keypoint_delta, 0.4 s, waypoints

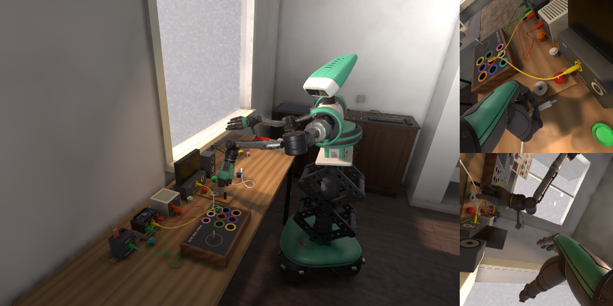R -9 469 1393, -97 14 -20, 14 -34 -93, 96, tips 15 -12 123, 21 106 124, 4 106 125, -13 107 122, -28 104 102. L -38 698 1139, -3 96 29, 34 -26 90, 0, tips 17 -38 106, 19 -53 108, 7 -44 67, -10 -41 60, -21 -40 54. Base. Camera 746, 0 41 91, 100 0 0

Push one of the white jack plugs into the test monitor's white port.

R500500500t500500500i500500500m500500500r500500500l500500500 L484503511505502497505502497t501496499i501504498m500500499r500499498l500499499 B500500500
